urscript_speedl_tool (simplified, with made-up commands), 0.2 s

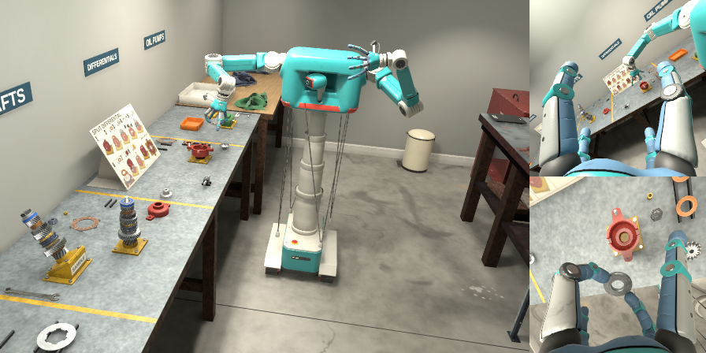R -206 751 2145, -26 96 -9, 90 27 33, 32, tips 0 -23 112, 85 0 118, 0 23 111, -77 0 121. L 409 391 2048, -98 14 12, 10 -12 99, 126, tips 0 73 123, 73 0 123, 0 -73 123, -73 0 123. Base. Camera 957, 3 43 90, 100 -6 0

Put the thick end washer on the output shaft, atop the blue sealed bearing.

right: speedl(in_tool([-0.011, -0.105, -0.062, 0.20, -0.08, -0.66]), a=5)
right: rq_move(220)
right: set_thumb([0.000, 0.000, 0.000])
right: set_index([0.000, 0.000, 0.000])
right: set_middle([0.000, 0.000, 0.000])
right: set_ring([0.005, 0.000, 0.003])
left: speedl(in_tool([0.000, 0.000, 0.000, 0.00, 0.00, 0.00]), a=5)
left: rq_move(0)
left: set_thumb([0.000, 0.000, 0.000])
left: set_index([0.000, 0.000, 0.000])
left: set_middle([0.000, 0.000, 0.000])
left: set_ring([0.000, 0.000, 0.000])
set_base([0.000, 0.000, 0.00])
